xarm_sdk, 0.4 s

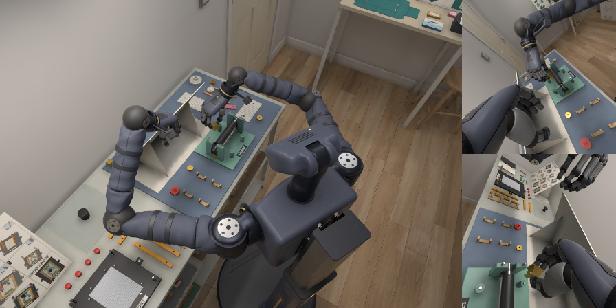R 530 10 201, 0 2 -100, 1 100 2, 17, tips 15 32 124, 21 63 126, 4 64 125, -13 58 121, -28 60 109. L 460 221 321, 0 0 -100, -50 87 0, 34, tips 15 -23 125, 21 -72 126, 4 -71 125, -12 -72 122, -27 -74 110. Base. Camera -204 425 1194, 47 -33 -82, -52 -85 4
right.set_servo_cartesian([530.2, 10.1, 201.1, 179.1, 0.2, 179.3])
right.set_gripper_position(147)
right.move_thumb(14.9, 32.3, 124.1)
right.move_index(21.0, 63.2, 125.7)
right.move_middle(3.7, 64.5, 125.2)
right.move_ring(-12.8, 57.8, 121.5)
right.move_little(-27.5, 59.6, 109.1)
left.set_servo_cartesian([460.3, 220.5, 321.1, 179.9, -0.2, -150.0])
left.set_gripper_position(301)
left.move_thumb(14.6, -22.6, 124.6)
left.move_index(21.3, -71.9, 125.9)
left.move_middle(3.7, -71.1, 125.2)
left.move_ring(-12.2, -72.3, 121.7)
left.move_little(-27.5, -74.0, 109.6)
base.move(0.0, 0.0, 0.0)

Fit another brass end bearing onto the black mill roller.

right.set_servo_cartesian([561.1, -71.7, 191.8, 179.3, 0.2, 197.1])
right.set_gripper_position(14)
right.move_thumb(16.0, 43.5, 121.3)
right.move_index(20.5, 55.9, 123.6)
right.move_middle(3.9, 61.5, 124.2)
right.move_ring(-12.9, 57.7, 121.5)
left.set_servo_cartesian([460.3, 220.5, 321.1, 179.8, -0.2, -150.1])
left.move_index(21.3, -72.3, 125.9)
left.move_middle(3.7, -70.9, 125.1)
left.move_ring(-12.2, -72.6, 121.8)
left.move_little(-27.5, -73.8, 109.6)
